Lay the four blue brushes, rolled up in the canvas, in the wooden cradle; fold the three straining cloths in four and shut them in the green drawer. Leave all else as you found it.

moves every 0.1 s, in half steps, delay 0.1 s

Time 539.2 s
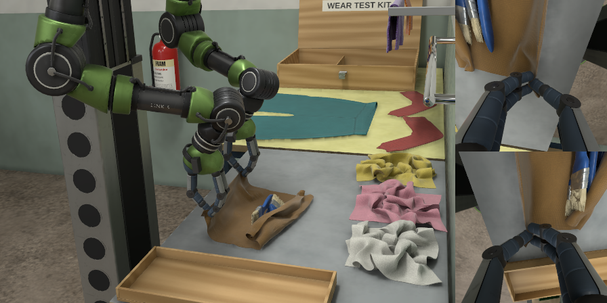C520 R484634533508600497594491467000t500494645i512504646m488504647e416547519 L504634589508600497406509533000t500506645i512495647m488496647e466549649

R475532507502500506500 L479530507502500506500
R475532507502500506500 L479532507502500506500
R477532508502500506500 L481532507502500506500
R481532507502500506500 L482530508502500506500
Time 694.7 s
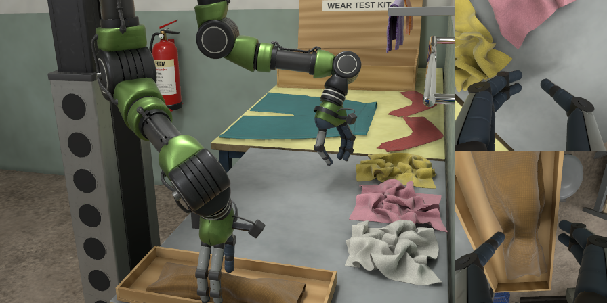C520 R490638468500600499470499405085t500449646i512551646m488551646e447553523 L566631598513599496414509449029t500524646i512478646m488478647e492553626

R522448503t500512500i500488500m500487500 L501496461499486503500t500498500i500501500m500501500
R537442504502498499500t500512500i500488500m500488500 L502496451499480504500t500495498i500504499m500505499
R557452506t500512500i500488500m500488500 L502494444499478504500t500500501i500500501m500501500
R575466508501502497500t500512500i500488500m500488500 L502494440499476504500t500501501m500500501
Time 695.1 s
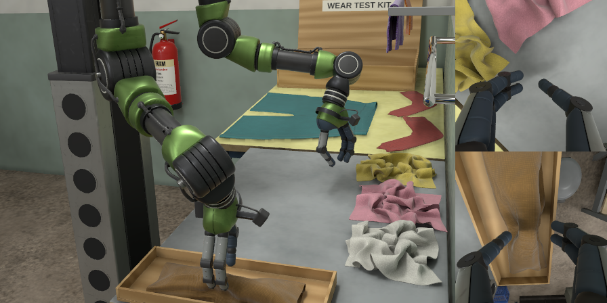C520 R493632468499600499471499404058t500462646i512537647m488537646e447553524 L566631593512599496418508444022t500520645i512480646m488480646e493553625

R584482509t500512500i500488500m500488500 L502494440498476505500
R589492511t500503500i500498500m500498500 L502494440498476505500
R591496511500502500500t500510497i500493498m500493498 L502494440498476505500t500501500
R591498513500502500500t500502500i500498500m500498500 L500494441498476505500
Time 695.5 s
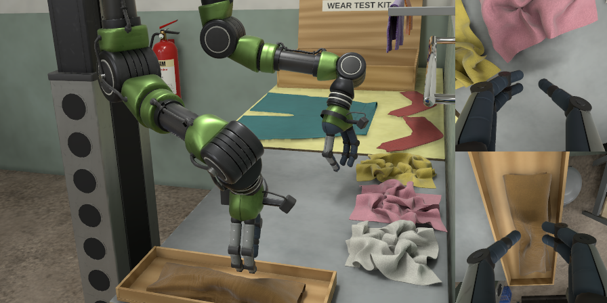C520 R506628469500600500470500405032t500475646i512525647m488524646e450553520 L567630584510599498426506433023t500520646i512480647m488480647e495552623

R591496511t500509498i500493499m500493499 L502494440498476505500
R589496511499502498500t500500501i500499501m500499501 L502494440498476505500
R584496511t500504499i500497500m500497500 L502494444499478504500
R575498510501502497500t500510497i500492498m500492498 L500494451499480504500
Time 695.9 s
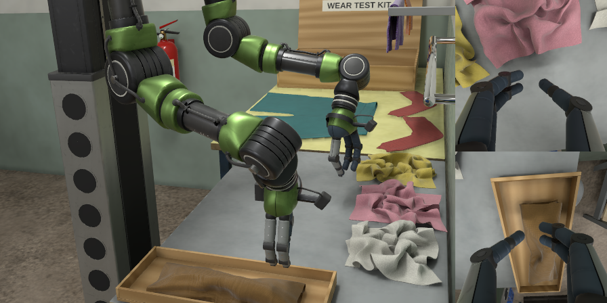C520 R520628471499600500469499405021t500481644i512520646m488520646e456552514 L568629574507600498435503424024t500521646i512480647m488480647e498552621

R560498509t500498501i500500501m500500501 L501494460499484503500
R542498506502502499500i500502501m500502501 L500496470499488503500
R525498504
R511498502
